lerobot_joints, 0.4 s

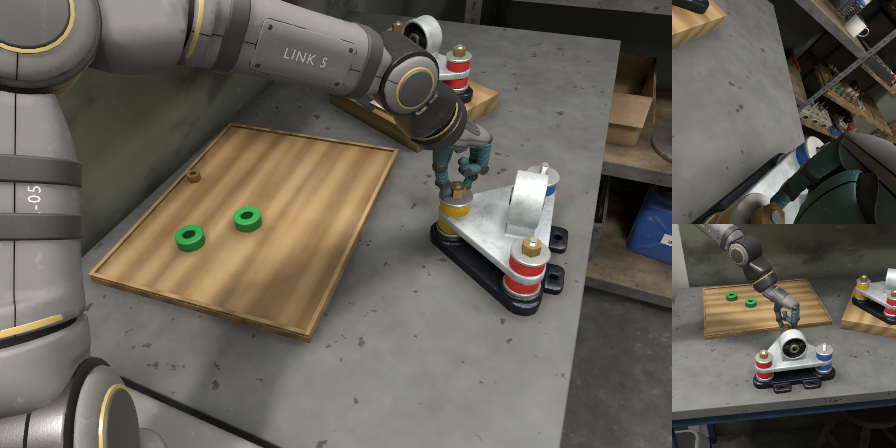R joints -34 36 -60 102 37 25 -2, 547 -147 96, 1 0 -100, 79 -61 0, 11, tips 14 22 105, 13 54 106, 6 37 58. Torso joints 531. Base. Camera 12 -246 516, 66 34 -67, 41 -91 -6
{"j1.pos": -34.0, "j2.pos": 36.4, "j3.pos": -59.8, "j4.pos": 102.3, "j5.pos": 37.2, "j6.pos": 25.4, "j7.pos": -1.9, "grip.pos": 13, "thumb_x.pos": 13.9, "thumb_y.pos": 22.4, "thumb_z.pos": 105.0, "index_x.pos": 12.6, "index_y.pos": 53.6, "index_z.pos": 105.7, "middle_x.pos": 5.8, "middle_y.pos": 37.5, "middle_z.pos": 58.3, "t1.pos": 531.1, "forward.pos": 0.0, "left.pos": 0.0, "turn_left.pos": 0.0}

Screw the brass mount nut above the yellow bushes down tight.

{"j1.pos": -34.0, "j2.pos": 36.5, "j3.pos": -59.9, "j4.pos": 102.3, "j5.pos": 37.2, "j6.pos": 25.4, "j7.pos": -1.9, "grip.pos": 8, "thumb_x.pos": 0.1, "thumb_y.pos": 26.3, "thumb_z.pos": 104.7, "index_x.pos": 26.3, "index_y.pos": 50.1, "index_z.pos": 105.4, "middle_x.pos": 5.8, "middle_y.pos": 37.4, "middle_z.pos": 57.5, "t1.pos": 531.1, "forward.pos": -0.1, "left.pos": 0.0, "turn_left.pos": 0.0}
